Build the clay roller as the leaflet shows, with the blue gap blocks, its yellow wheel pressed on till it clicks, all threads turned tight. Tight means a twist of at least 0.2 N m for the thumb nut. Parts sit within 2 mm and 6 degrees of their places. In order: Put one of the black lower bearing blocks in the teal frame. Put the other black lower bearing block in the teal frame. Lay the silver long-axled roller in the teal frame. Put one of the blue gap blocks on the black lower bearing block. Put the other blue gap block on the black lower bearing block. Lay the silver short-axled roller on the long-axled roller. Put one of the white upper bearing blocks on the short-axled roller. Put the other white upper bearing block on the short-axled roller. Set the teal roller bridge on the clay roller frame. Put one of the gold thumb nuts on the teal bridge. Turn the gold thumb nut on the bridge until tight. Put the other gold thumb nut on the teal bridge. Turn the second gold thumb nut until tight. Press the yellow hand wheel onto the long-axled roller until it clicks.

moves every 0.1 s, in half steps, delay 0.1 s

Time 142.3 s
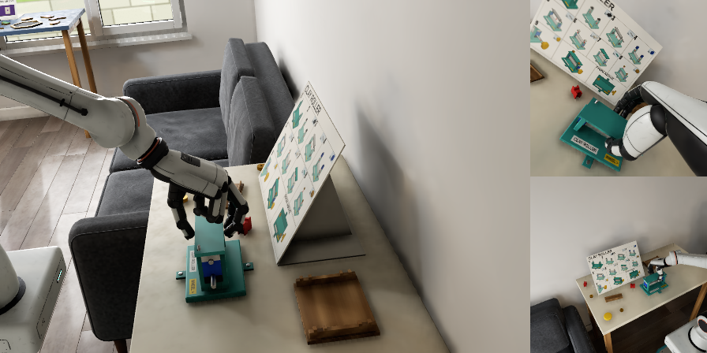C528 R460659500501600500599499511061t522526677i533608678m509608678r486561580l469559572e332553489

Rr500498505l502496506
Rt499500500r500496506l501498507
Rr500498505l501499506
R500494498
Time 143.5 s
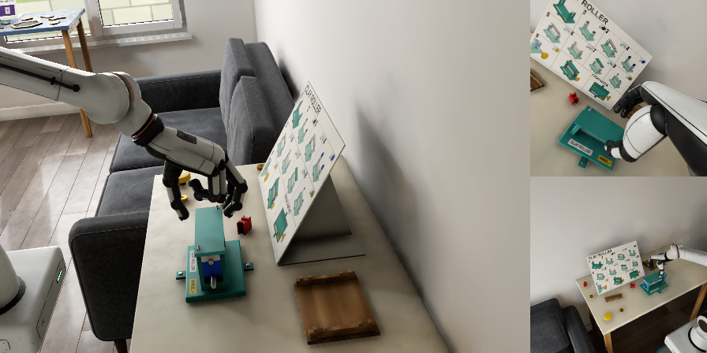C528 R460647500501600500599499511068t521522677i533611678m509611678r486557593l469556585e328554488

hold
hold
hold
R500500500
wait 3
R500496524500494500500t500506500i500495500m500495500
R499494553500488500500t500511500i500489500m500489500
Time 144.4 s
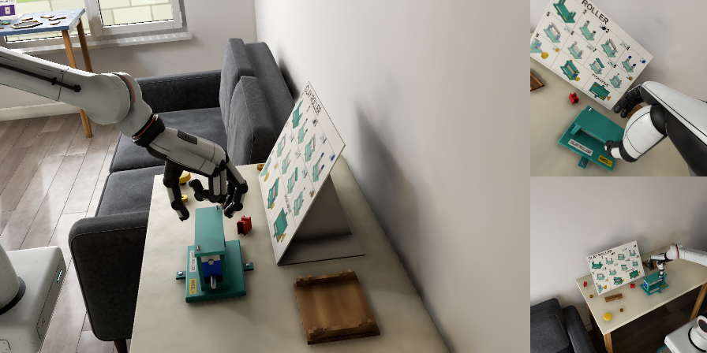C528 R460648501501600500599499511068t521522677i533611678m509611678r486557593l469556585e328554488

R500494577500484500500t500512500i500489500m500488500
R503498593500480498500t500511500i500489500m500489500
R510510600500474498500t500501500i500499500m500499500
R514520597500472500500t501508498i500496499m500496499r500501498l501500497
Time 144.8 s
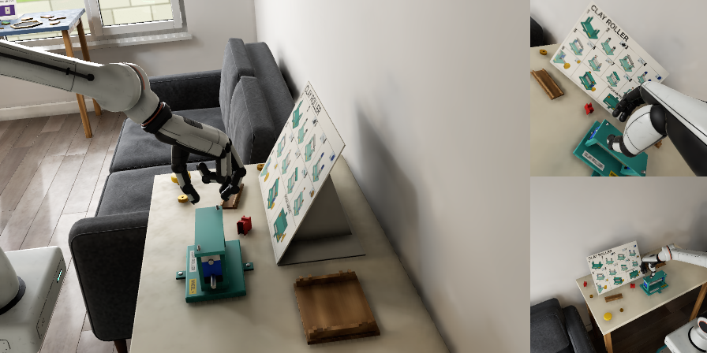C528 R461647519502600499597498525040t521536677i533597678m509597678r486557593l469556585e331553487

R516522599502472500500t500502500i500497500m500497500r500500501l501500500
R514522599502472498500t500504499i500498500m500497500r499500500l501500500
R514524597502472498500t501511498i499495499m500495499r500501497l500501498
R516524597502472498500t500499500i500501500m500500501r500500501l500500501
